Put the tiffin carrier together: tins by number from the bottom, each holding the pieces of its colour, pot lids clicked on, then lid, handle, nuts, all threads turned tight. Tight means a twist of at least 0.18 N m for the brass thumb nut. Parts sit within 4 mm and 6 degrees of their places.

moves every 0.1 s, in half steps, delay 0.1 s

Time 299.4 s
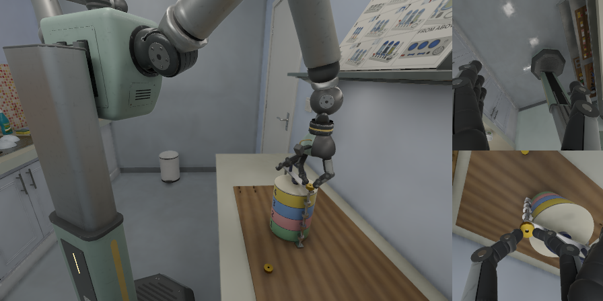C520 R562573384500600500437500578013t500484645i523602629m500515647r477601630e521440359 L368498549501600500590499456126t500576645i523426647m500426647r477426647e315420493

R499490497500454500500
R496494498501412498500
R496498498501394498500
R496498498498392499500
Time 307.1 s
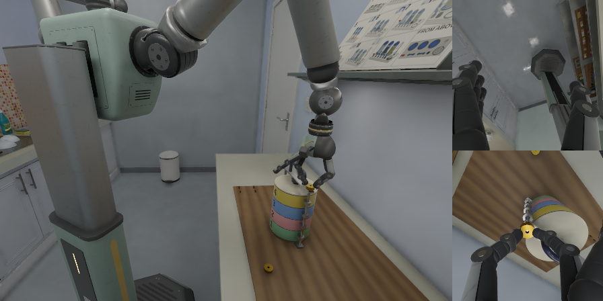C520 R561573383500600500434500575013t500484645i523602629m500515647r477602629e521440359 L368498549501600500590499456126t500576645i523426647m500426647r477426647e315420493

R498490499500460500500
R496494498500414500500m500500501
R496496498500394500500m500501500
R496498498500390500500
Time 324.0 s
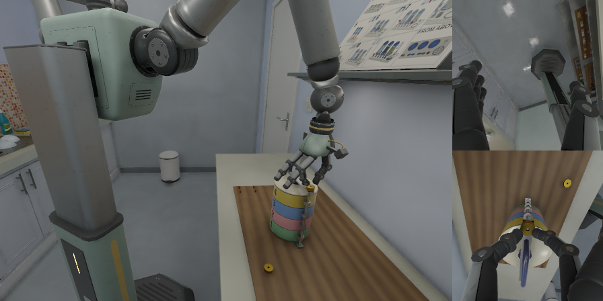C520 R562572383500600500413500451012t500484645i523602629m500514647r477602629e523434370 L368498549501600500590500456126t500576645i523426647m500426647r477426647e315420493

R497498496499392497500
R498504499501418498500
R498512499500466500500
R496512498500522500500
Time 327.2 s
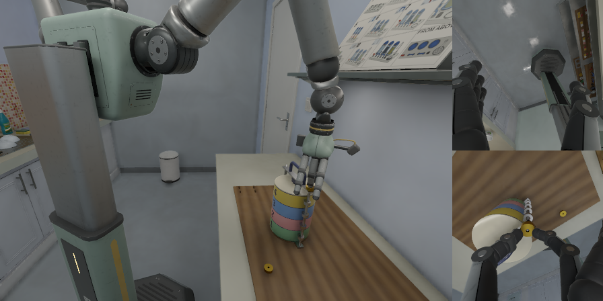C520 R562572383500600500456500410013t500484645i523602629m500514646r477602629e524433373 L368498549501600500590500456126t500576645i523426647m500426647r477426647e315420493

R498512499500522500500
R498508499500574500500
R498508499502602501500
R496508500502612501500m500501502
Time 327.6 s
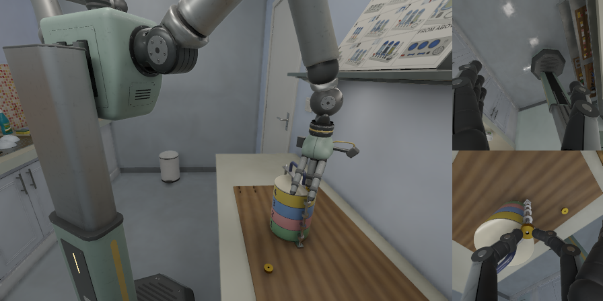C520 R562574383500600499433500425012t500484645i523602629m500514645r477602629e524435372 L368498549501600500590499456126t500576645i523426647m500426647r477426647e315420493

R494506504502614501500
R496506505502612501500
R497506501502612501500
R497506501502612501500
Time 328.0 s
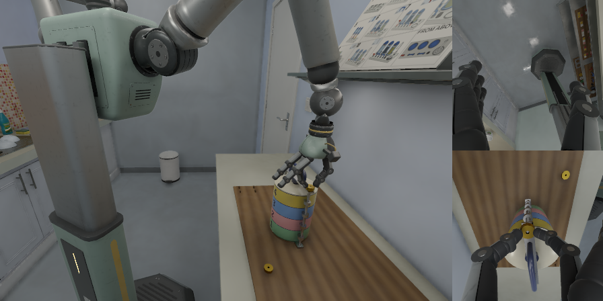C520 R562574383500600500400500509015t500483645i523602629m500517647r477602629e523438363 L368498549501600500590499456126t500576645i523426647m500426647r477426647e315420493

R500504500500614500500t500501499m500498500
R499504497500614500500m500497499
R498504499502586501500m500495499
R495504496501538503500m500494499
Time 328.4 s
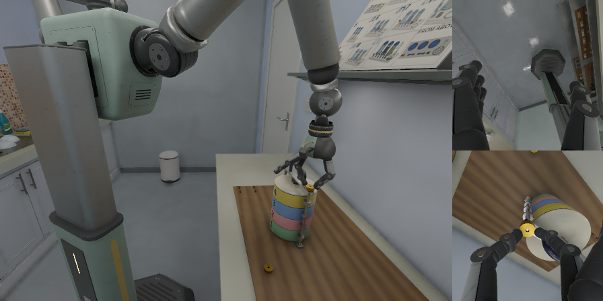C520 R562574384501600500430500572017t500483645i523602629m500518648r477602629e522441359 L368498549501600500590499456126t500576645i523426647m500426647r477426647e315420493

R494502495499512502500m500494499
R493502496m500494498
Rt500502500m500493498
Rt500501500m500494497
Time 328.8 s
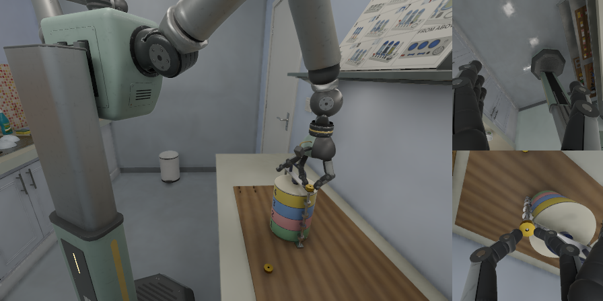C520 R562574384500600500437500578016t500483644i523602629m500517648r477602629e522442358 L368498549501600500590500456126t500576645i523426647m500426647r477426647e315420493

R494496495t500498500m500498497
R494486495t500493500m500502497
R495486496500476500500t500491500m500505498
R496492498500438500500t500494500m500507501
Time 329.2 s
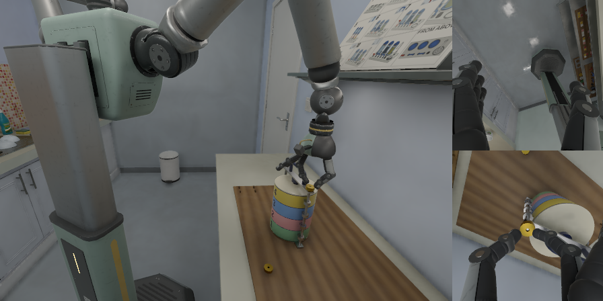C520 R562572383500600500435500576018t500480645i523602629m500516645r477602629e521441357 L368498549501600500590500456126t500576645i523426647m500426647r477426647e315420493

R496496498500416500500
R498498499500408500500
R498498499498408499500m500502501
R498498499499410497500e506484529
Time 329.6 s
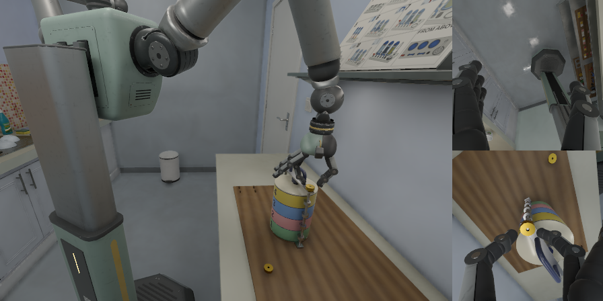C520 R562572383500600500401500514028t500476645i523602629m500522646r477602629e522437363 L368498549501600500590500456126t500576645i523426647m500426647r477426647e315420493

R496498498501410498500
R497498496500408500500
R497498496500406500500
R498498499500406500500
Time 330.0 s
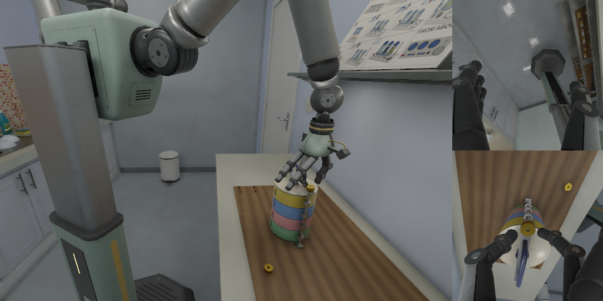C520 R562572383500600500415500447029t500475645i523602629m500522647r477602629e523434369 L368498549501600500590500456126t500576645i523426647m500426647r477426647e315420493

R498508499500432500500
R498520499500472500500
R496522498
R498516499
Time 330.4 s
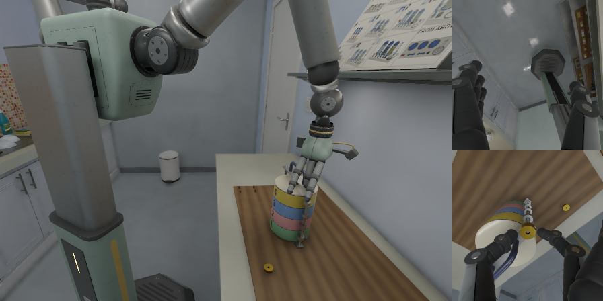C520 R562575383499600500436500424029t500475645i523602629m500522647r477602629e525436371 L368498549501600500590500456126t500576645i523426647m500426647r477426647e315420493

R499508497
hold
hold
hold
hold
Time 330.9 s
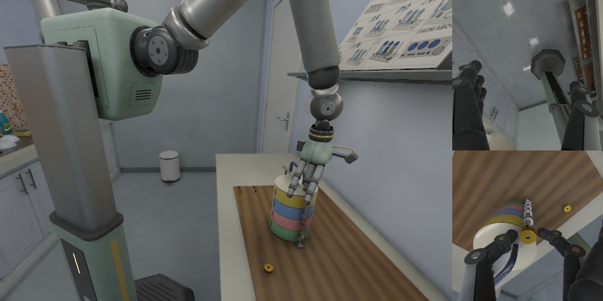C520 R562577383500600500435500424029t500475645i523602629m500522647r477602629e526437371 L368498549501600500590500456126t500576645i523426647m500426647r477426647e315420493

R494496499501504498500
R491496500501508498500
R494498499500506500500
R496498498
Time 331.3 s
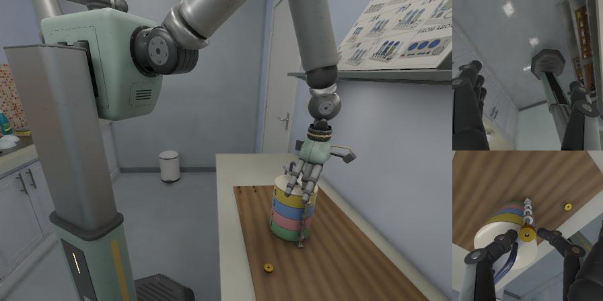C520 R561576383500600500433500426029t500475645i523602629m500522647r477602629e525437370 L368498549501600500590500456126t500576645i523426647m500426647r477426647e315420493

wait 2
Rt500503500m500496500
Rt500504500m500495500
Rt500504500m500495500
Rt500501500m500499499
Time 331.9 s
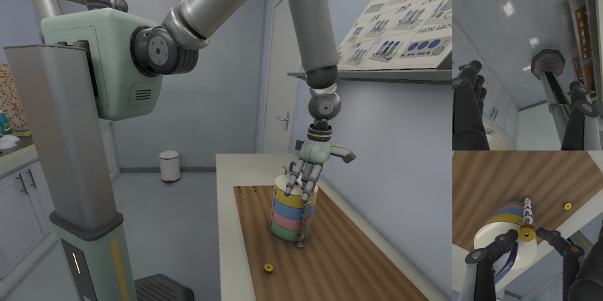C520 R561576383500600500432500426024t500477645i523602629m500519647r477602629e525437371 L368498549501600500590500456126t500576645i523426647m500426647r477426647e315420493

Rt500508497i500497503m500487495r500497502
Rt500516494i500494505m500476489r500494505
Rt500521491m500470485r500494505
Ri500494505r500494505
R499498497500510500500t500522490i500494505m500470484r500494505
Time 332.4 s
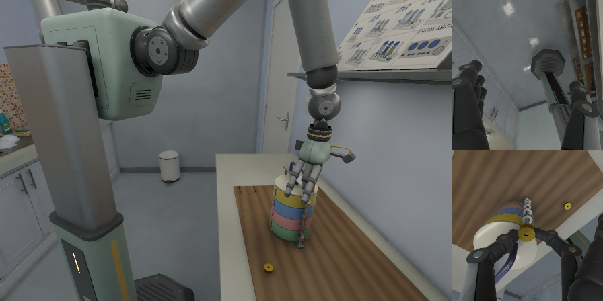C520 R561577383500600500432500426019t500479644i523597634m500516645r477597634e525437371 L368498549501600500590500456126t500576645i523426647m500426647r477426647e315420493

R499496497500524500500t500523490i500493505m500468483r500493505
R499496497500534500500i500493505r500493504
R499498497500538500500i500494504r500493504
R500496496501540498500i500494504r500493504
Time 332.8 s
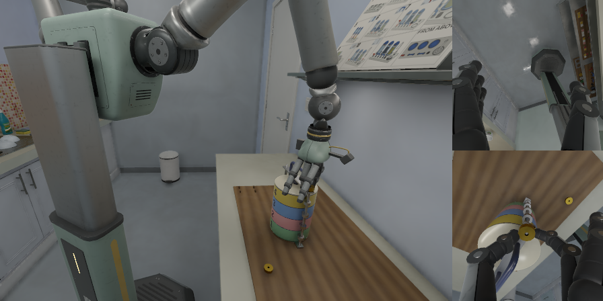C520 R561577384499600500420500440018t500480644i523590639m500515645r477589639e525438369 L368498549501600500590500456126t500576645i523426647m500426647r477426647e315420493

R498496495501538498500r500493504
R498496495500538500500r500493504
R497496496500540500500
R497496496500540500500r500496502
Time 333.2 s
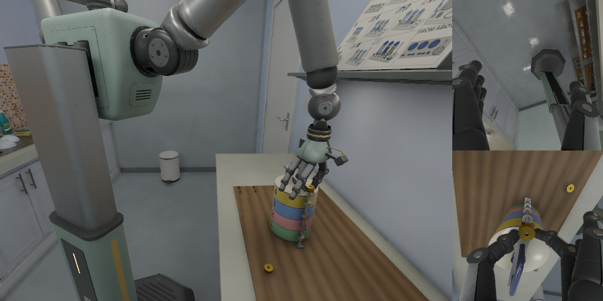C520 R561577384500600501406500465018t500480644i523585642m500515645r477581644e524438366 L368498549501600500590500456126t500576645i523426647m500426647r477426647e315420493

R497496496500538500500
R498498499500538500500
R498498499500538500500
R496496498500532500500
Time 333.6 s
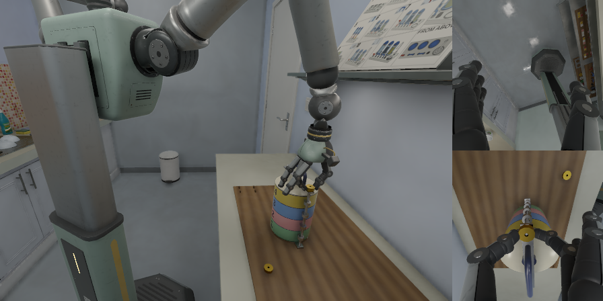C520 R561577383500600500400500493017t500480644i523585643m500515645r477578645e524440364 L368498549501600500590500456126t500576645i523426647m500426647r477426647e315420493

R496498498500522500500
R498498499500516500500
R498496499500514500500
R498498499501514498500
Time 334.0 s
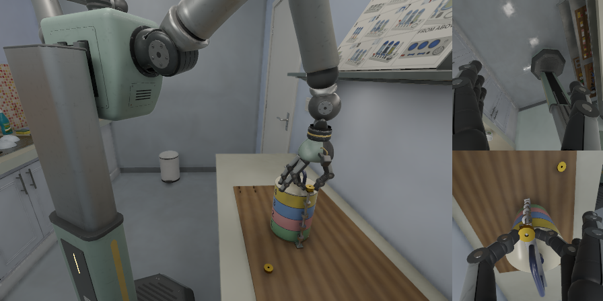C520 R561576383500600500400500510017t500480644i523585643m500516645r477578645e524440363 L368498549501600500590500456126t500576645i523426647m500426647r477426647e315420493

R497498501501514498500
R497496501500512500500
R498498499500512500500
R500498500500514500500
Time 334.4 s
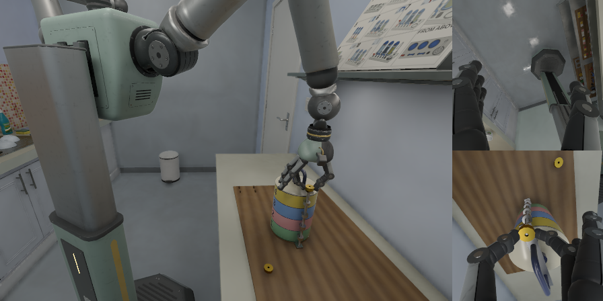C520 R561576383500600500402500518018t500480644i523585643m500516645r477578645e524440362 L368498549501600500590500456126t500576645i523426647m500426647r477426647e315420493

R498498499500496500500
hold
hold
hold
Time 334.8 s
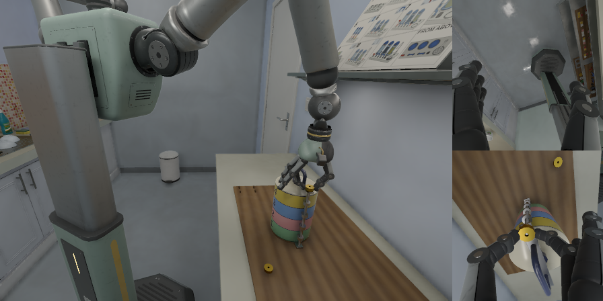C520 R561577383500600500402500517017t500480644i523585643m500516645r477578645e524440363 L368498549501600500590500456126t500576645i523426647m500426647r477426647e315420493

hold
R498498499500508500500
R498498499500516500500
R498498499500512500500
hold
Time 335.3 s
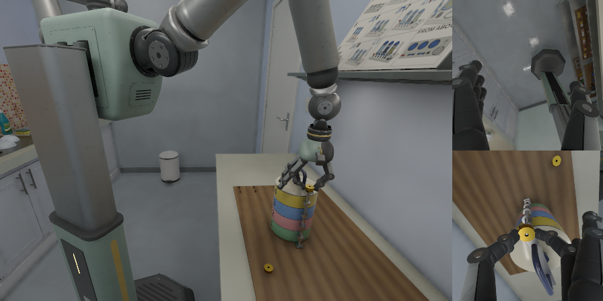C520 R561577383499600500403499524018t500480644i523585643m500516645r477578645e524441362 L368498549501600500590500456126t500576645i523426647m500426647r477426647e315420493

hold
R498498499501510498500
R498498499501518498500
R498498499500514500500
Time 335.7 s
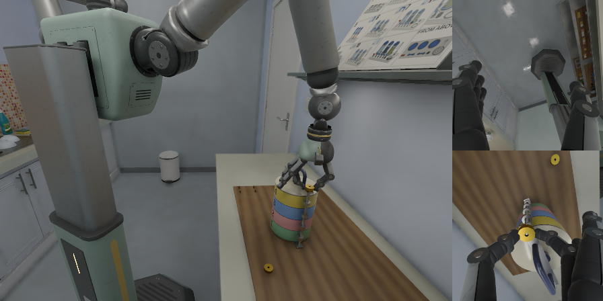C520 R561577383500600500404500529018t500480644i523585643m500516645r477578645e523441362 L368498549501600500590500456126t500576645i523426647m500426647r477426647e315420493

hold
hold
R498496499t500517493m500475488
Rt500506498m500491497
R496496498t500499500m500500501
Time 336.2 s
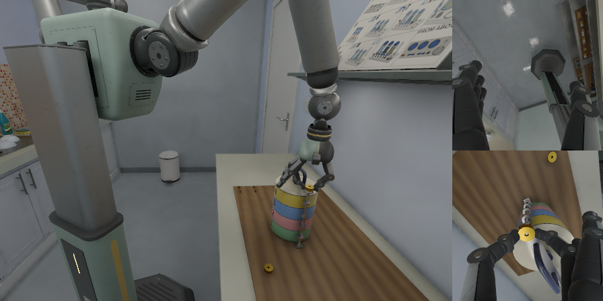C520 R561576383499600500405499532018t500480644i523585643m500516646r477578645e523441362 L368498549501600500590500456126t500576645i523426647m500426647r477426647e315420493

Rm500500499
Rt500499500m500500499
R498494499t500499500m500500499
R498480499t500497500m500502500
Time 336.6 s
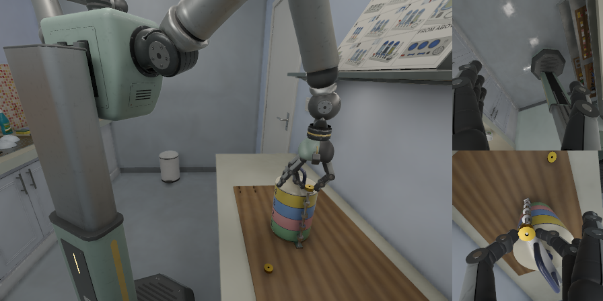C520 R561576383500600500405500533022t500478644i523585643m500519646r477578645e523441362 L368498549501600500590500456126t500576645i523426647m500426647r477426647e315420493

R495468496t500492500i500506496m500508500r500508496
R490474484500506500500t500493500i500509494m500509500r500514492
R482492469500510500500t500496500i500510493m500506500r500514492
R469528458500510500500i500509493r500513491
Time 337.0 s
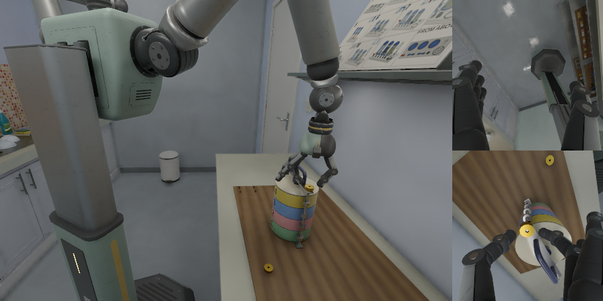C520 R559572380500600500407500536037t500472644i523592638m500526646r477590639e519437360 L368498549501600500590500456126t500576645i523426647m500426647r477426647e315420493

R460560454i500509493r500512491
R454578458i500508494
R452582466501496498500r500506495
R449586468501494498500t500499501i500502498m500501501
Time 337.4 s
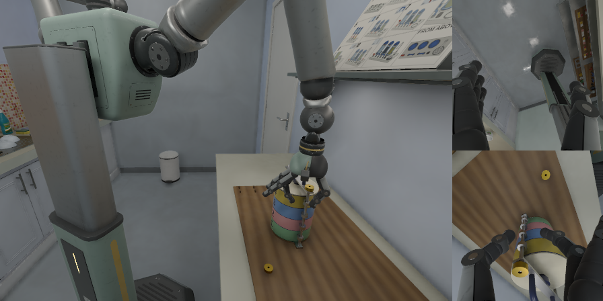C520 R550588371500600500407500537037t500472644i523601631m500527646r477601631e523445357 L368498549501600500590499456126t500576645i523426647m500426647r477426647e315420493

R450584471500494500500i500502498
R448584470500494500500
R449584468498494499500i500503497
R450582469498494499500
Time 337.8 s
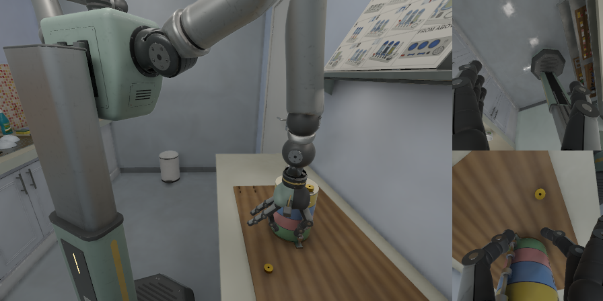C520 R541604365500600500406500533039t500471645i523600631m500528647r477602629e529455357 L368498549501600500590499456126t500576645i523426647m500426647r477426647e315420493

R454578471501494498500
R462560477
R474540485500498500500
R484520492
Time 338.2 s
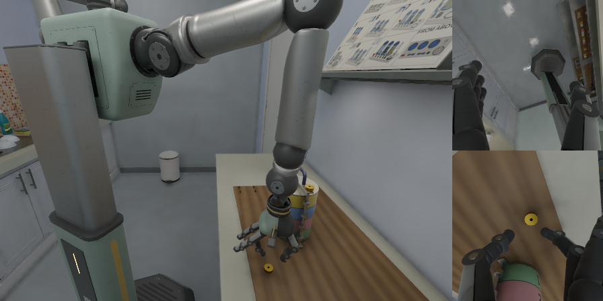C520 R532621359500600500405500530039t500471645i523600631m500528647r477602629e535472359 L368498549501600500590500456126t500576645i523426647m500426647r477426647e315420493

hold
hold
R498498499
R498500499500498500500
R497506501500492500500
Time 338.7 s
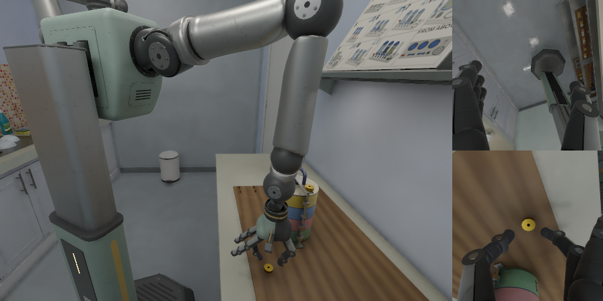C520 R531621359500600500404500529039t500471645i523600631m500528647r477602629e536473359 L368498549501600500590500456126t500576645i523426647m500426647r477426647e315420493

R496512503500488500500
R496522503500482500500
R496530503501480498500
R497532501501486498500
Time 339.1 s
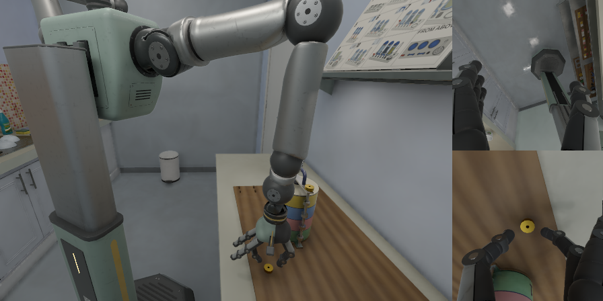C520 R531625360500600500402500521039t500471645i523600631m500528647r477602629e537476360 L368498549501600500590500456126t500576645i523426647m500426647r477426647e315420493

R498526499
R496514498
hold
hold
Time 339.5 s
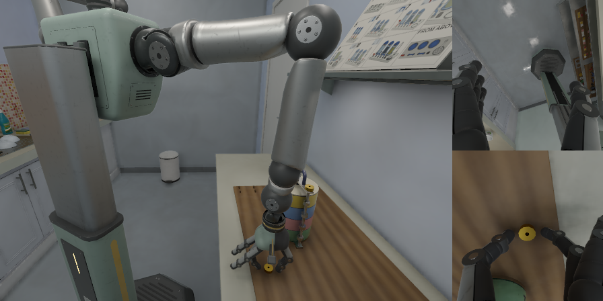C520 R531630360500600500401500514039t500471645i523600631m500528647r477602629e538482361 L368498549501600500590500456126t500576645i523426647m500426647r477426647e315420493

hold
Rt500503500i500502498m500497500
Rt500506500m500494500
Rt500509500m500491500
Rt500511500m500489500
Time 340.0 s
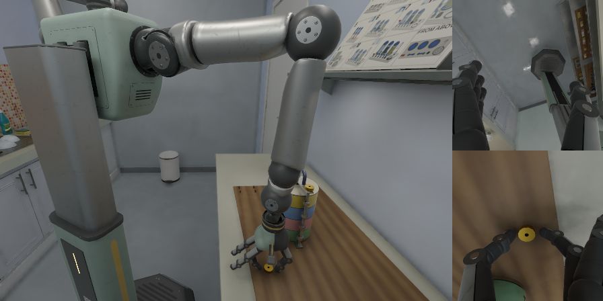C520 R530630360500600500401500515030t500475645i523599632m500523647r477602629e538482361 L368498549501600500590500456126t500576645i523426647m500426647r477426647e315420493

Rt500503499m500496499
Rt500506498i500501499m500491497r500497503
R499500497t500507498i500497502m500489496r500494505
Rt500507498i500494504
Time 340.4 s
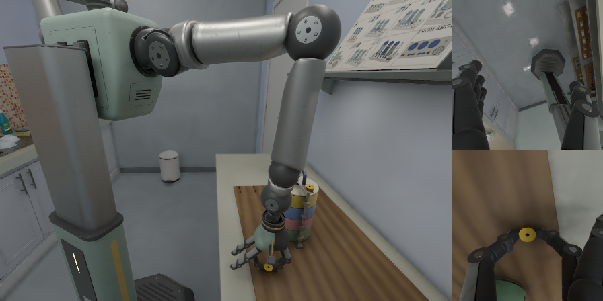C520 R531630360500600500401500515020t500480645i523598634m500518646r477600631e538482361 L368498549501600500590500456126t500576645i523426647m500426647r477426647e315420493

R498498499i500494505r500494505
Ri500497502r500494505
Ri500499501r500493505
R498494499i500499501
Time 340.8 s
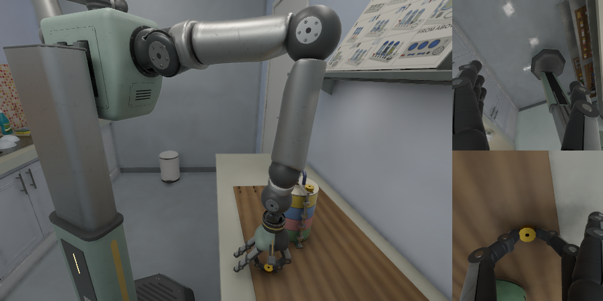C520 R531630360500600500401500515020t500480645i523590639m500518646r477593637e538482361 L368498549501600500590500456126t500576645i523426647m500426647r477426647e315420493

R497478501i500497502r500496503
R497456505500496500500i500498501r500495503
R498434523500490500500
R499418544500482500500r500498501
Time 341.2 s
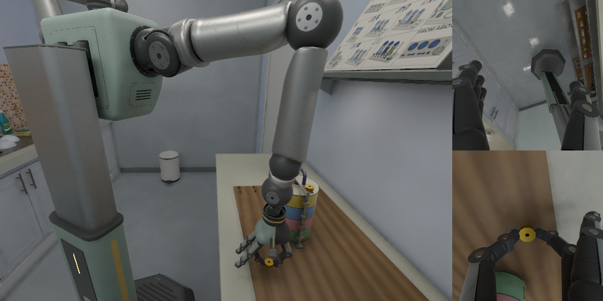C520 R531622362500600500401500511020t500480645i523585642m500518646r477586641e536473359 L368498549501600500590500456126t500576645i523426647m500426647r477426647e315420493

R498412555500478500500m500491497r500498501e471420486
R497414561500474500500
R500418564500472500500r500497501
R500422564500472500500
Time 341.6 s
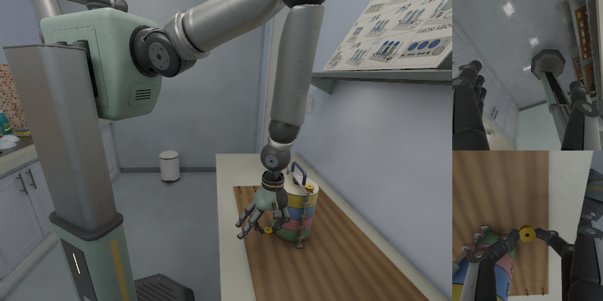C520 R530605374500600500400500495020t500480645i523584643m500518646r477585642e531460358 L368498549501600500590500456126t500576645i523426647m500426647r477426647e315420493

R503420568500470500500r500497501
R505424567500468500500r500496502
R509428569500466500500r500495502
R516430572500466500500
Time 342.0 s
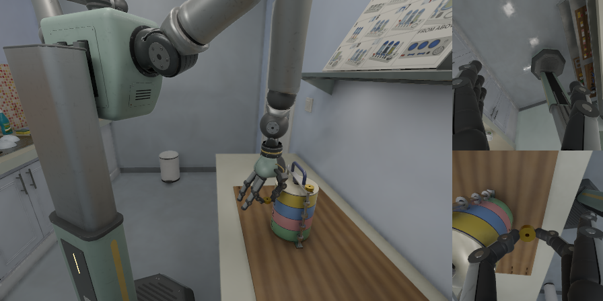C520 R532586391500600500405500468020t500480645i523584643m500518646r477580644e525446359 L368498549501600500590500456126t500576645i523426647m500426647r477426647e315420493

R529442574500464500500
R541452576500462500500
R552460576500462500500
R557464575500462500500
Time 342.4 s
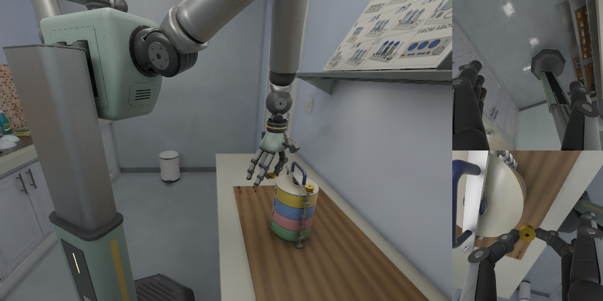C520 R539576406501600500416500445020t500480645i523584643m500518646r477577645e525444362 L368498549501600500590500456126t500576645i523426647m500426647r477426647e315420493

R560468574502464501500
R559472571502464501500
R547482554500470500500
R533492536500480500500
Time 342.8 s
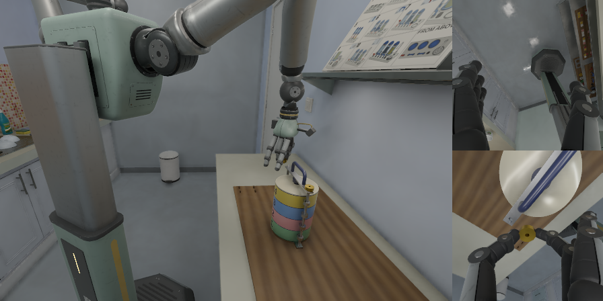C520 R553570423499600500436500423020t500480645i523584643m500518646r477577645e533450368 L368498549501600500590500456126t500576645i523426647m500426647r477426647e315420493

R515496519
R501498503501498498500
hold
hold
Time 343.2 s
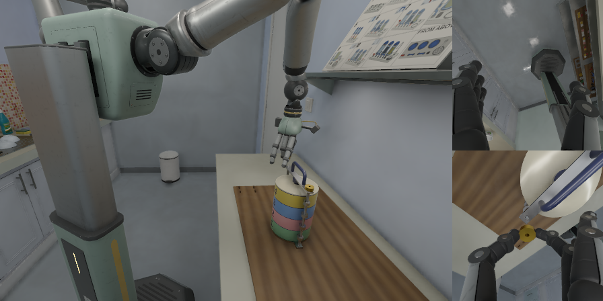C520 R555569426499600500440500420020t500480645i523584643m500518646r477577645e534452370 L368498549501600500590500456126t500576645i523426647m500426647r477426647e315420493

R507506490
R514516485
R510518489
R503516495
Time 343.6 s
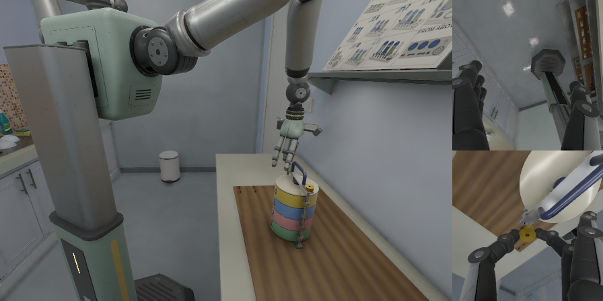C520 R557572424500600500439500420020t500480645i523584643m500518646r477577645e534452369 L368498549501600500590499456126t500576645i523426647m500426647r477426647e315420493

R499514497
R496510498
R496504498
hold
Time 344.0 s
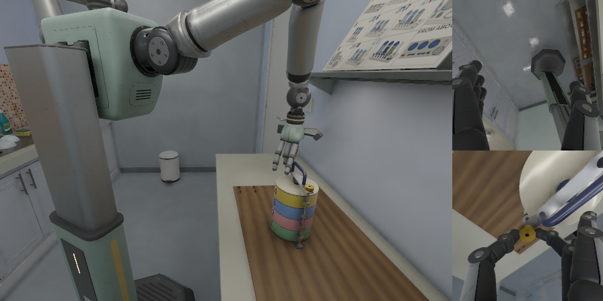C520 R558575424500600500439500420020t500480645i523584643m500517646r477577645e536455370 L368498549501600500590500456126t500576645i523426647m500426647r477426647e315420493

hold
R496498498500502500500t500503499i500502499m500496499
R496498498500510500500t500501500i500501500m500499500
R496498498500544500500t500499500m500501500
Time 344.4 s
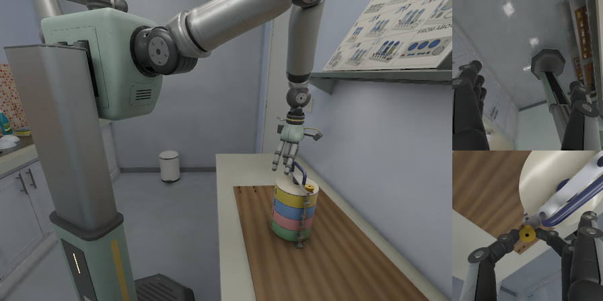C520 R558575424500600500437500422021t500479645i523584643m500518647r477577645e536455370 L368498549501600500590500456126t500576645i523426647m500426647r477426647e315420493

R496498498500582500500
R496498498500598500500t500501500i500499500
R496498498500600500500i500501500r500502499
R498498499500600500500i500502499m500499500r500505498
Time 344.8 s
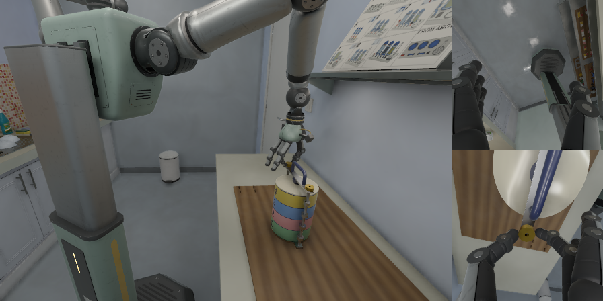C520 R558575424500600500404500471023t500478645i523584643m500519647r477577645e536458368 L368498549501600500590500456126t500576645i523426647m500426647r477426647e315420493

R498498499499600502500t500503499i500504498
R497498501502602501500i500502499
R497498501500602500500i500501499
R498498499500598500500
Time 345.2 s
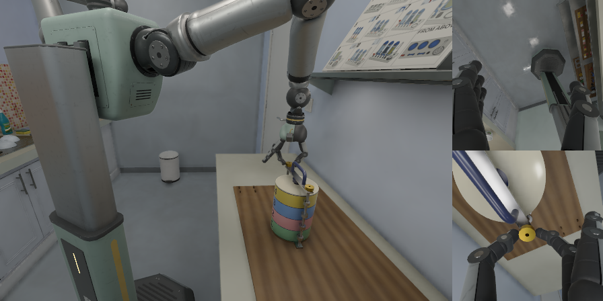C520 R558575424500600500415500553022t500479645i523587641m500519647r477582643e536462366 L368498549501600500590500456126t500576645i523426647m500426647r477426647e315420493

R498498499500594500500t500503499
R496498498500558500500
R496498498500522500500
Rm500498499
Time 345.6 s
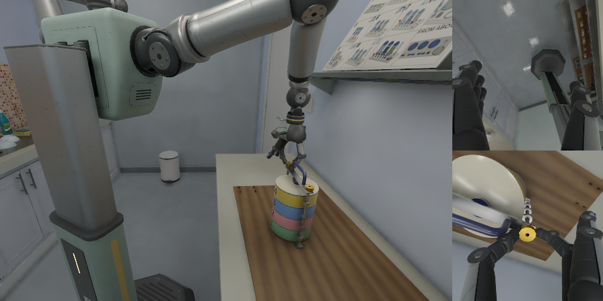C520 R558575424500600500447500585022t500479645i523583644m500519647r477582643e537463365 L368498549501600500590500456126t500576645i523426647m500426647r477426647e315420493

hold
Rt500501499m500500499
R496496498500498500500t500499499m500502499
R496496498500496500500
Rt500499499
